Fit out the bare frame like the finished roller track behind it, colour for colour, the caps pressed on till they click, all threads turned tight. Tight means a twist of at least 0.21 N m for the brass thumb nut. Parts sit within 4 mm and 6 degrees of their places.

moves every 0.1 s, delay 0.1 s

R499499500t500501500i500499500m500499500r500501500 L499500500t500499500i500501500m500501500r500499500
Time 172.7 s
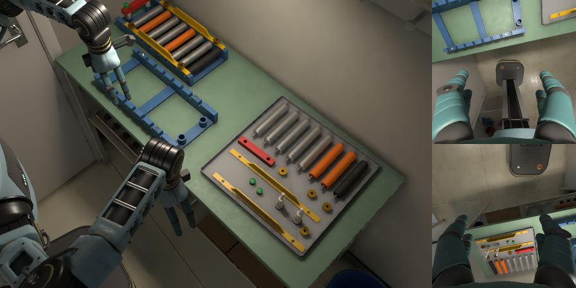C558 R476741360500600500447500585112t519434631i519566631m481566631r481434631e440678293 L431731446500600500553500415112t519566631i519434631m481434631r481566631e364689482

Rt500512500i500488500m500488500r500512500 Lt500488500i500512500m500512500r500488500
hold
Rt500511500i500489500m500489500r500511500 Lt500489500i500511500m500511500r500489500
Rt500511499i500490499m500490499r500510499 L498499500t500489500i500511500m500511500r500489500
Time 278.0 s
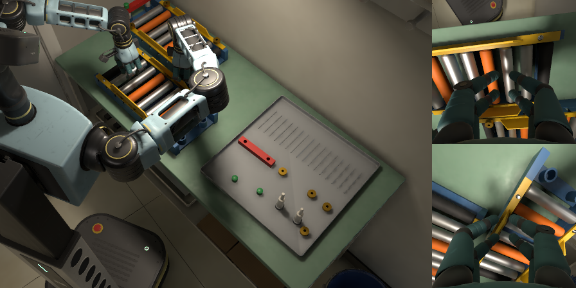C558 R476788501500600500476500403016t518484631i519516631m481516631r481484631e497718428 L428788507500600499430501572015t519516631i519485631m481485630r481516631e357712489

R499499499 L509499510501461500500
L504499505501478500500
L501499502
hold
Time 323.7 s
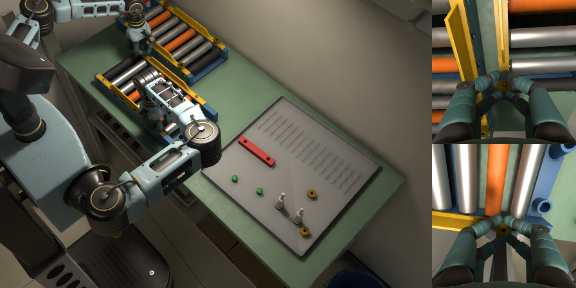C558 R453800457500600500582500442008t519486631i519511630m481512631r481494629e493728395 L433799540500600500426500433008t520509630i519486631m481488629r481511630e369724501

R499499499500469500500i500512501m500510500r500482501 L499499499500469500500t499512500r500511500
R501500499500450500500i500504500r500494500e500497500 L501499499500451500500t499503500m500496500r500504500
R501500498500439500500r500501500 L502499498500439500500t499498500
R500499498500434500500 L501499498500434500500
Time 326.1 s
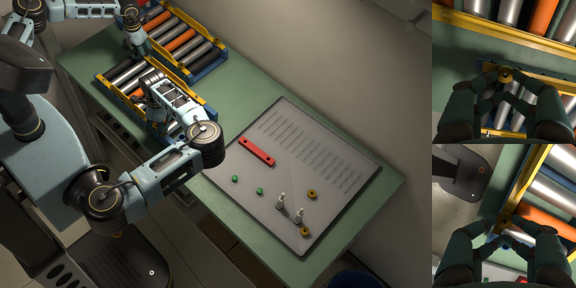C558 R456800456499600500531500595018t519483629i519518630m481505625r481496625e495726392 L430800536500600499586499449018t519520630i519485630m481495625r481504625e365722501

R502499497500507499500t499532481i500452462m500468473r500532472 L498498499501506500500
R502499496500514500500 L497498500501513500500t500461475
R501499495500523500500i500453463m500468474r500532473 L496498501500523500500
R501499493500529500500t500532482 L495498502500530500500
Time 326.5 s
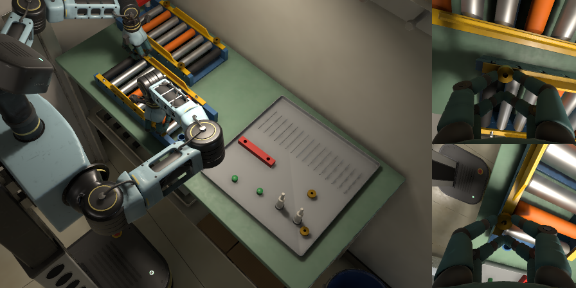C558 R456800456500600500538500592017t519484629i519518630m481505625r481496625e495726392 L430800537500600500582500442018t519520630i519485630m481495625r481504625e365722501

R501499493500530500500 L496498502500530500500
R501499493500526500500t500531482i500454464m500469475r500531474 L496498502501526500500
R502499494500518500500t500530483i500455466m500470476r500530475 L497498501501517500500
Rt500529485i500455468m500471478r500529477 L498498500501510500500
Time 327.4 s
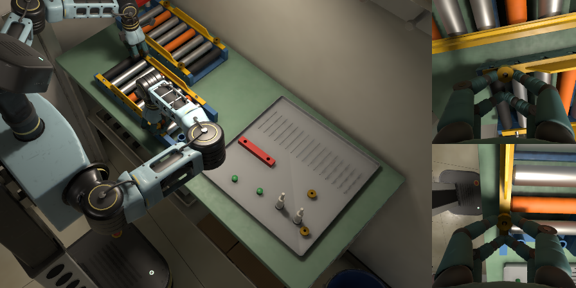C558 R455800455499600501567500574017t518484629i519518630m481506626r481496625e496727391 L428800538500600500557500418019t520520630i519485630m481495625r481504625e364723501

R502499494499511500500i500459472m500474481r500525481 L498498500500511500500
R501499493499520500500i500459473m500474482r500525482e500499500 L498498501500519500500
R500499492500528499500t500525487e500499500 L497498502501528500500
R499499492500531499500t500525488i500460474m500475483r500524483e500498500 L497498503501531500500t498461476i501549455
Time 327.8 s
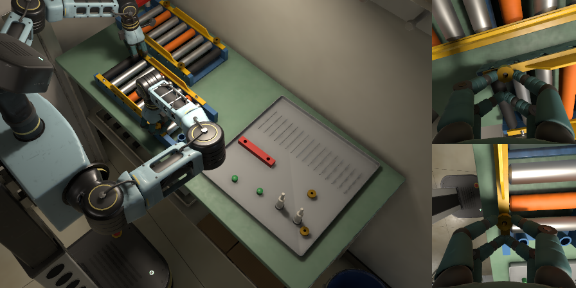C558 R455800455499600500575500566018t518484629i519518630m481506626r481496626e496727392 L428800538500600500547499412019t520520630i519485630m481495625r481504625e364722501

R499499492500530500500 L498498503501530500500
R499499493499523500500 L498498502500523500500i501549454
Rt501525488m500476484 Lt499463476i501548454
R500500496499507500500i500460475r500523484 Lt500467480i502546460m500533472r500467472
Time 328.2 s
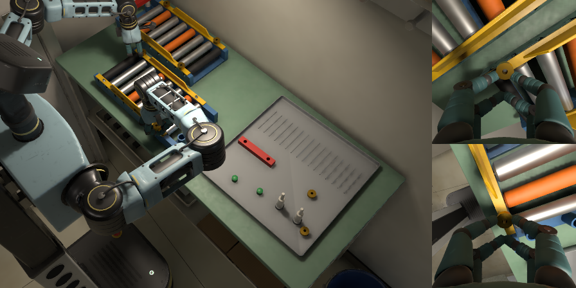C558 R454799454500600501591500541019t518483630i519519631m481506626r481496626e496726391 L426800539500600500520500402014t518517629i519486630m481495625r481504625e364722501

Rt501524488m500477484 Lt500469482i502544464m500530476r500470475
Rt501524489i499461476m500477485 Lt500470484i502542467m500529478r500471478
Ri499461476r500522485 Lt501472485i502541469m500527480r500472479
L504498499501502500500t501473486i502540471m500526481r500474481
L504498500501507500500i502539472m500525482r500474481
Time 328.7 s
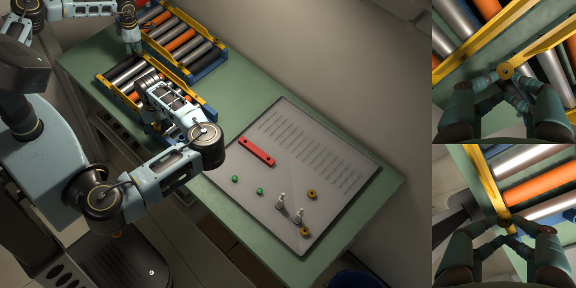C558 R454799454500600500592500538019t518483630i519518631m481506626r481496626e496726391 L426800540500600499517500401015t518517629i519486630m481495625r481505625e364722501

L504498501501514499500t500474487i502539473r500475482
Rt501523489i499462477m500478486 L504498502500523499500i502539473m500525483
L504498503500530499500i502538473
L505498503500531499500i502538473m500524483
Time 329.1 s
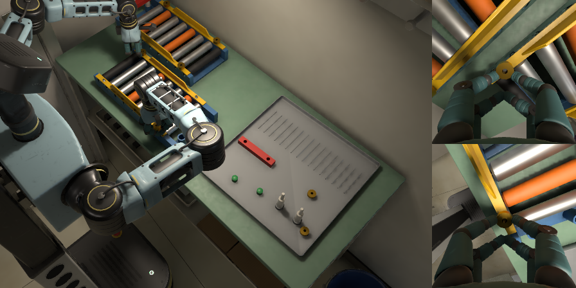C558 R454799454500600500592500538019t518483630i519518631m481506626r481496626e496726391 L426800540500600500505500400015t518517629i519486630m481495625r481505626e364722501

L508497501500527499500t501478489i500534476m500523484r500476484
L510496498500518499500t501486493i500525484m500518489r500482489
Ri499462476 Lt501492497i500517491m500510495r500489495
Ri499462476 Lt501500500i500510495m500504498r500495498
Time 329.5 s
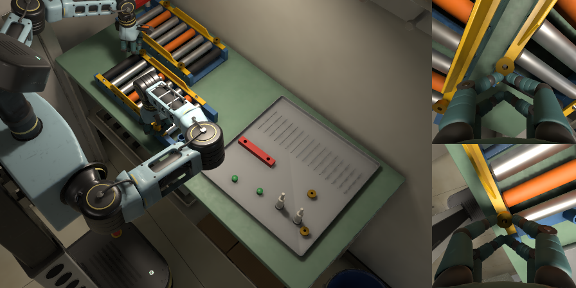C558 R454799454501600500592499538019t518483630i519519631m481506626r481496626e496726391 L425800543499600500477500403000t517506626i519493627m481495626r481505626e365723501

Ri499462477 L510496493t502504502i500505498m500500501r500499500
Ri499462476 Lt502505502i500502499m500496501r500503501
Ri499462476 Lt502506503i500499500m500495502r500505502
Rt500512496i499478491m500488494r500512494 Lt501506502i500498500m500494502r500506502
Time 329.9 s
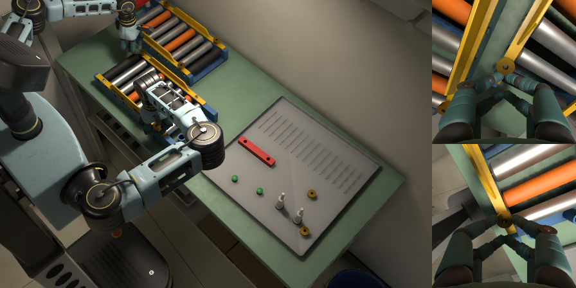C558 R454799454501600500592499538019t518483630i519519631m481506626r481496626e497726391 L425800543499600500474500403001t517509627i519492628m481493627r481507627e365723501

R500499497t500499500i500500501m500501500r500501500 L510496493t501510503i500493502m500491503r500509503
Rt500498500i500502500m500502500r500498500 Lt501513503i500487502m500487503r500513503
R501499497t500496500i500504500m500504500r500496500 Lt501510501i500489501m500488502r500513502
Rt500494500i500505499m500509501r500489501 Lt501507501i500493500m500491501
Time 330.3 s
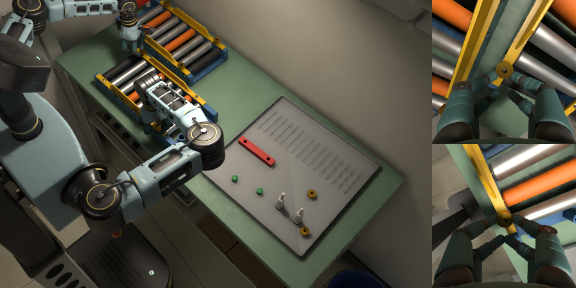C558 R454799453500600500593500538023t518481630i519521632m481508627r481494627e497726391 L427800542500600500473500404022t517519631i519481631m481484630r481516630e366723501

Rt500493500m500512503r500486503 Lt501503500
R498492500t500495501i500502500m500512504r500486504 L497492500i500498500
R499480499t500499501m500509503r500490503 L498480500
R504465496501497500500m500506502r500494502 L500464499
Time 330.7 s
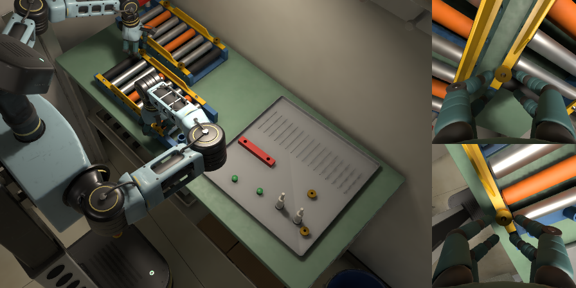C558 R454799453500600500593500537035t518474630i519525631m481519629r481482629e496726391 L428799542500600500473500404035t519525631i519474631m481475631r481525631e366723501

R512451491501493500500r500496501 L501450498i500501500
R528451482500484500500 L500450497
R549463471500473500500e526480457 L499462497
R568478460499462500500m500501500 L499478498
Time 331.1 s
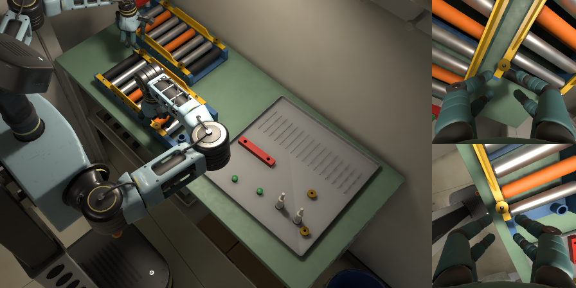C558 R458786451500600501590499543034t518475631i519525631m481524631r481476631e500720387 L428786542501600500473500404034t519525631i519475631m481475631r481525631e363718501

R582490452499454500500
R590496448499450500500t500505499i500493499m500493499r500507499 L501495499
R592499445499448500500t500518494i500473490m500473490r500527490e518502424
R593500444499447499500t500508498i500487497m500488497r500513497e510500430
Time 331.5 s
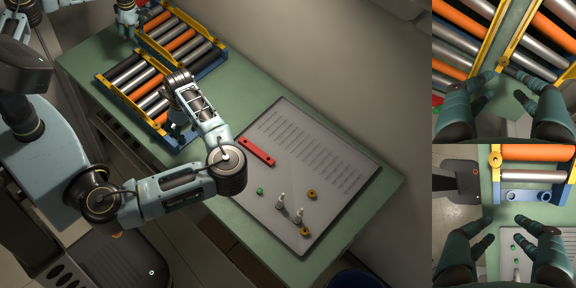C558 R481781439500600501562500578032t518476631i519524631m481524631r481476631e509718367 L428781542500600500473500404034t519525631i519475631m481475631r481525631e363717501

R593501443500447499500t500497502i500504502m500505502r500495502e504500435
R594501444500446499500
R595500444500446499500i500511503
R594501444499447499500m500505501r500495501
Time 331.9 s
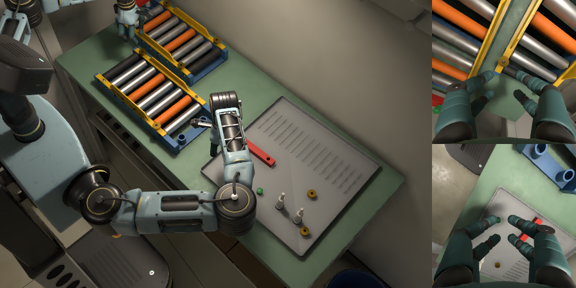C558 R510781422499600501509499600020t518480631i519516630m481517630r481483630e512718345 L428781542500600500473500404034t519525631i519475631m481475631r481525631e363717501

R594501444499447499500
R586505448499451499500e497503486
R575511454500457499500e499503495
R556519465500467498500
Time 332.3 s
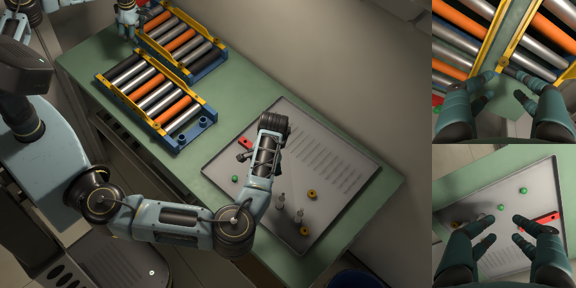C558 R540781406498600501453499588027t518478632i519521631m481522631r481479631e511720335 L428781542500600500473500404034t519525631i519475631m481475631r481525631e363717501

R536525477500479498500
R519524487
R508518494
R502511497
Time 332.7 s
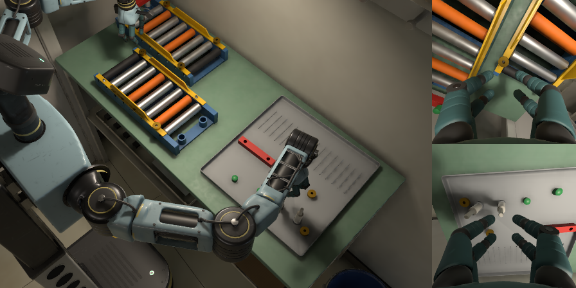C558 R555788397499600501430498571027t518478632i519522631m481522631r481478631e511722335 L428781542500600500473500404034t519525631i519475631m481475631r481525631e363717501

hold
hold
hold
hold
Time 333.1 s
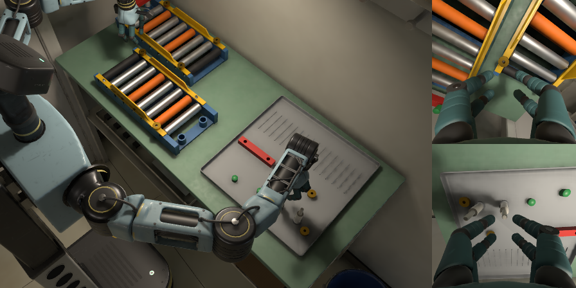C558 R556791396500600501429499571027t518478632i519522631m481522631r481478631e511722335 L428781542500600500473500404034t519525631i519475631m481475631r481525631e363716501

hold
hold
hold
R499499500 L498500500
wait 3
L499499499
hold
hold
L499501498500495500500
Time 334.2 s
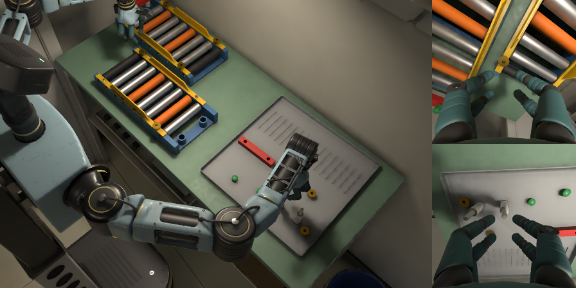C558 R556791397500600500429499571027t518478632i519522631m481522631r481478631e511722335 L428781542500600500473500404034t519525631i519475631m481475631r481525631e363717501

L499504497500487500500
L500510495501474500500
L500514493501462500500
L501518491500453500500e504501500
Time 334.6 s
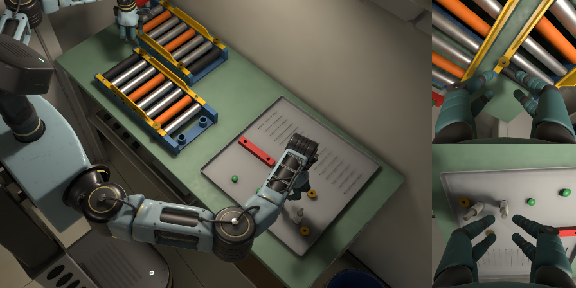C558 R556791397500600500429499571027t518478632i519522631m481522631r481478631e511722335 L428783541500600500489500401034t519525631i519475631m481475631r481525631e362717501

L502519490500450500500e504503500
L503521491500452499500e504505500
L503522492500457499500e505507500
L502525494500469499500
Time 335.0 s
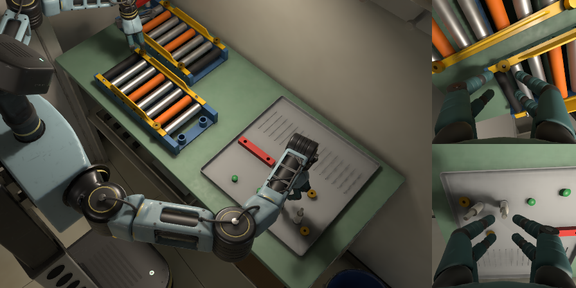C558 R556791397500600501429499571027t518478632i519522631m481522631r481478631e511722335 L429789538500600500541500409034t519525631i519475631m481475631r481525631e363718501

L501525496500481500500
L500523498
L499519499
L499512499
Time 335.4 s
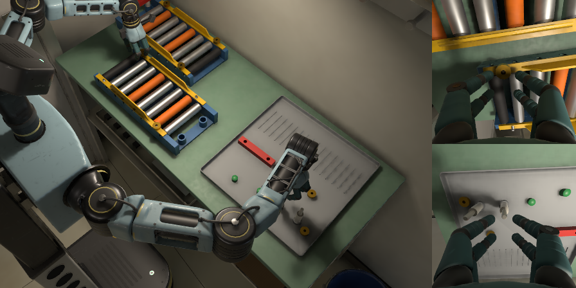C558 R556791397500600501429499571027t518478632i519522631m481522631r481478631e511723335 L429797537500600500560500420034t519525631i519475631m481475631r481525631e364721501

hold
hold
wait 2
L499500500t500496500i500505500m500505500r500495500
L500500501
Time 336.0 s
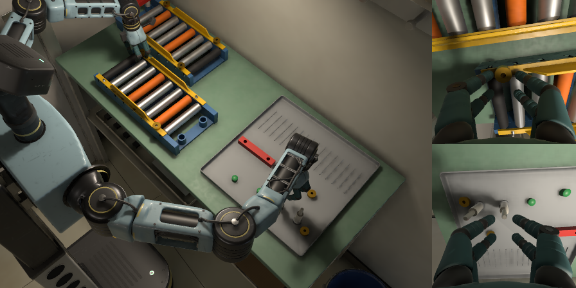C558 R556791397500600501429499571027t518478632i519522631m481522631r481478631e511723335 L429799537500600500560500420034t519525631i519475631m481475631r481525631e365722501

Lt500496500i500505500
Lt500496500i500505500m500505500r500495500
Lt500496500i500501500m500504500r500496500
Lt500497499i500506498m500505498r500495498
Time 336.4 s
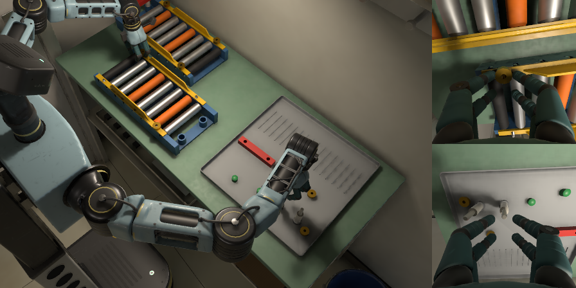C558 R556791397500600500429499571027t518478632i519522631m481522631r481478631e511723335 L430800538500600500560500420025t519520631i519480631m481480631r481520631e365722501

Lt500483492i500529486m500526487r500474487
Lt500470482i500546467m500542469r500458469
Lt500465477i500550456m500542462r500458462
Lt500467480i500548460m500533471r500467471
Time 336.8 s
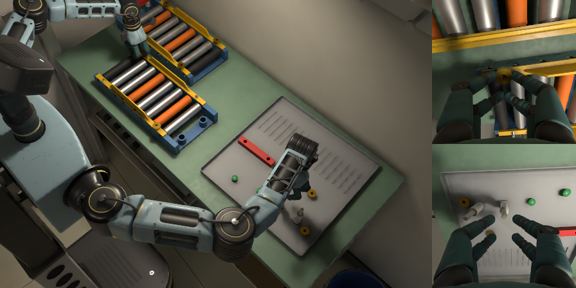C558 R556791397500600500429499571027t518478632i519522631m481522631r481478631e511723335 L430800538500600500560500420019t519517629i519482630m481495625r481505625e365722501

Lt500467480i500549460m500533472r500467472
Li500548461m500533473
Lt500468481i500548462m500532473r500468473
Li500548463m500532474r500468474
Lt500469482i500547464m500531474
Lm500531475r500469475
L499497500t500470483i500546465
Li500546466m500530476r500470476
hold
Lt500471484i500545467m500529477r500470477
hold
Lr500471477
hold
L499498500500503499500t500471485i500545468m500529478r500471478
L498498501500509499500i500544468m500528478
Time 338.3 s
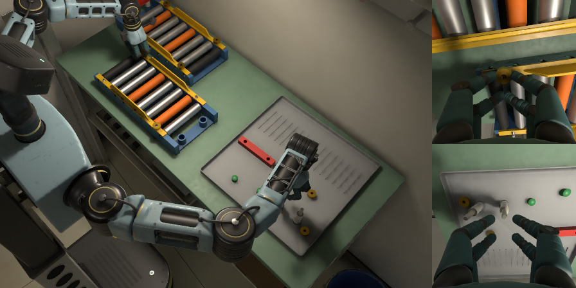C558 R556791397500600500429499571027t518478632i519522631m481522631r481478631e511723335 L430800538499600500560500420019t519517629i519482630m481495626r481505626e366722501

L497498502500518499500
L497498503501527500500t500472485i500543470m500528479r500472479
L497498504501530500500i500542471m500527480r500473480
L498498504500528500500t499473486i500542472m500526481r500474481
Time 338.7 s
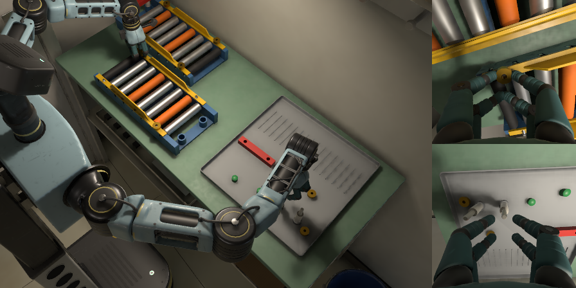C558 R556791397500600500429499571027t518478632i519522631m481522631r481478631e511723335 L429800539500600500543500410019t520517630i519482630m481495626r481505626e365722501

L498498503500522500500t498473486
hold
Lt499474487i501538474m500525482r500475482
Lt499475488i501536477m500524484r500476484
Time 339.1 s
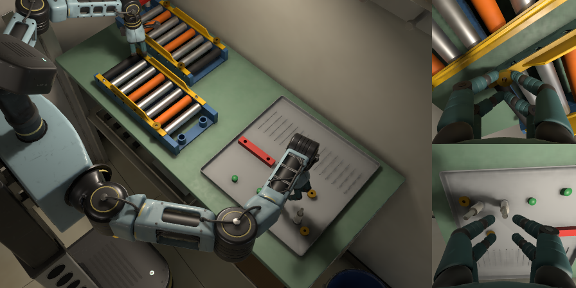C558 R556791397499600500429499571027t518478632i519522631m481522631r481478631e511723335 L430800540500600500522501402016t519517630i519485630m481495626r481505626e366723501

Lt499476489i501535478m500523485r500477485
Lt499477489i501534479m500522486r500478486
Lt499483493i501527486m500516490r500483490
L495498498t500494498i500510496m500506497r500494497
L495497498t500501500i500499500m500499500r500501500
Lt500503500i500497500m500497500r500503500
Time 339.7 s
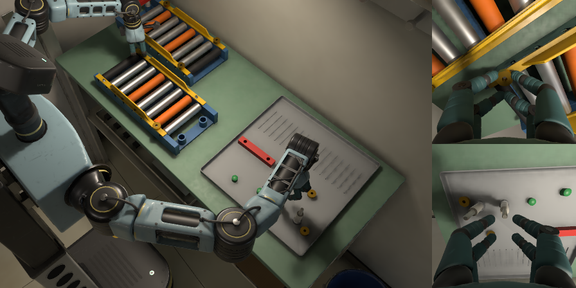C558 R556791397500600500429499571027t518478632i519522631m481522631r481478631e511723335 L430799540500600501521501402019t520518630i519483631m481494626r481506626e366723501

Lt500504500i500496500m500496500r500504500
Lt499506500i500494499m500488502r500512502
R499500500 L498498499t499507501i500494500m500486504r500514504
L499487499t499504501m500487504r500513504
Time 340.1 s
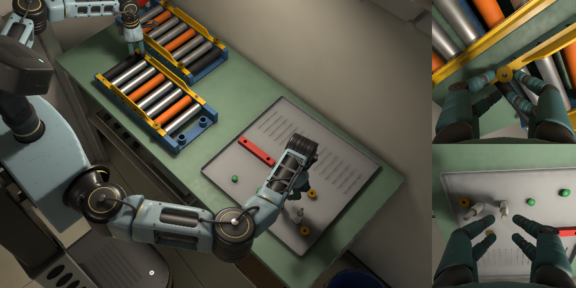C558 R555791397500600501429499571027t518478632i519522631m481522631r481478631e511723335 L428799540500600501521501402030t519524630i519477630m481487628r481513628e365722501

L499473499t500500501i500498501
L499457499t500498500m500495501r500505501
L499448498
L499455499i500501500
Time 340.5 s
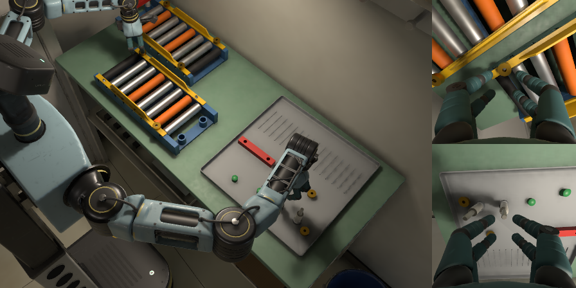C558 R556791397500600500429499571027t518478632i519522631m481522631r481478631e511723335 L429790540500600501521501402035t519526631i519474631m481477631r481523631e364720501

L499469499
hold
hold
hold
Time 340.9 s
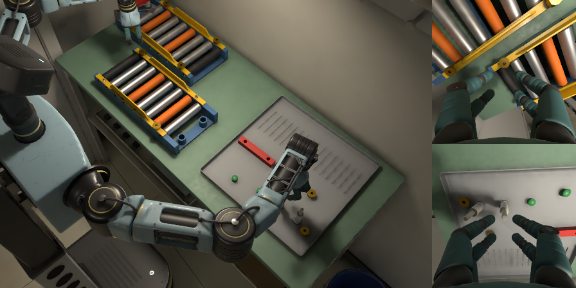C558 R556791396500600501429499571027t518478632i519522631m481522631r481478631e511723335 L429780540500600500521500402034t519525631i519475631m481476631r481524631e362716501

hold
L499499499
hold
hold
L499500499
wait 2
R499499500500499500500
R499501501
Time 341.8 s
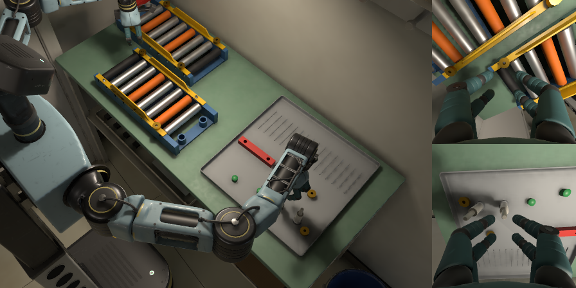C558 R556791397500600500429499571027t518478632i519522631m481522631r481478631e511723335 L429780539500600500521500402034t519525631i519475631m481476631r481524631e362716501

R499507501499499499500
R499515501499499499500
R499524501
R499529500
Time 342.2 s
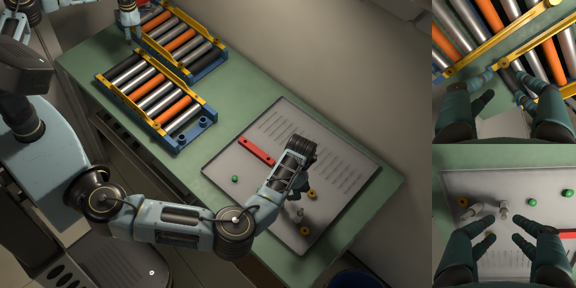C558 R556794397500600500428500570027t518478632i519522631m481522631r481478631e511723336 L429780539500600500521500402034t519525631i519475631m481476631r481524631e362716501

R500527500
R499522499t500506499i500496500m500495500r500505500
R499515499
R499508499t500506500i500496500m500495500r500505500
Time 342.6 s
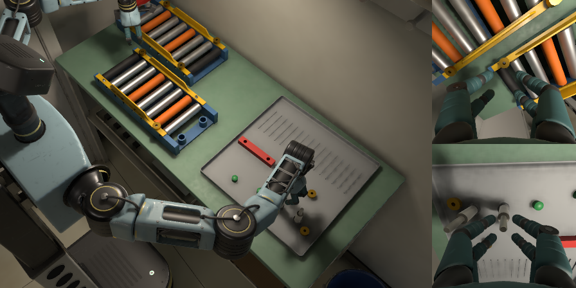C558 R556802397500600499428500570023t518481631i519520631m481520631r481480631e511726338 L429780539500600500521500402034t519525631i519475631m481476631r481524631e362716501

Rt500504500i500496500m500495500r500505500
Rt500502499i500497499m500496499r500504499
Rt500508496i500487495m500488495r500513495
Rt500514494i500478490m500480490r500520490
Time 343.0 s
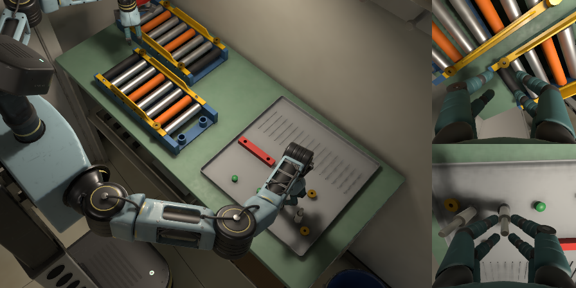C558 R556803397500600499428501570017t518484631i519518631m481514631r481486631e511727338 L429780539500600500521500402034t519525631i519475631m481476631r481524631e362716501

Rt500515493i500476488m500479489r500521489
Rt500516493i500475488r500515492
R499495499m500486493
R499488499e501494501
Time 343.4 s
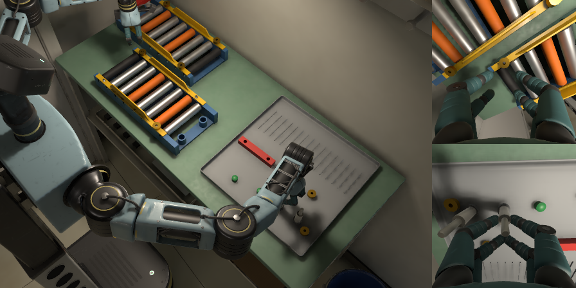C558 R556804397500600500428501570014t518486630i519516630m481506627r481495627e511727338 L429780539500600500521500402034t519525631i519475631m481476631r481524631e362716501

R498475500e500489498 Le502497499
R496459502t501510496i500482493m500493497r500507497e500484496
R486452509t501506499i500489497m500499500r500501500
R471454520t500507498i500487496m500497499r500503499
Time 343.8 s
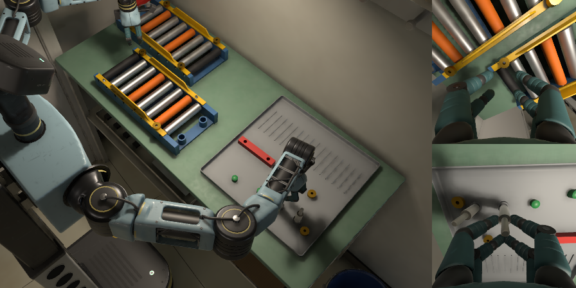C558 R555795398501600500428501570014t518486630i519516630m481506627r481494627e511724337 L429780539500600500521500402034t519525631i519475631m481476631r481524631e362715501

R452465534t500509497i500484494m500494497r500506497
R435479546t500511496i500482493m500491496r500508496
R423491556t500513495i500480491m500489495r500511495e504495527 Le503501500
R415497561t500515493i500477489m500487493r500513493e504497539
